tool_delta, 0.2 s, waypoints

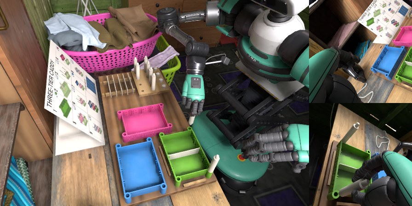R 170 578 530, -1 100 -3, -5 -3 -100, 10, tips 15 34 124, 25 59 126, 7 58 125, -10 43 56, -22 42 51. L 267 392 232, -24 97 8, 92 25 -31, 96, tips 15 12 123, 21 -106 124, 4 -106 125, -12 -107 122, -28 -104 102. Base. Camera 752, 3 72 70, 100 -4 0

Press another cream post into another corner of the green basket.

R503498513499501500490t503522492i497486495m499491496r500500500l501499501 L500500500 B500500500
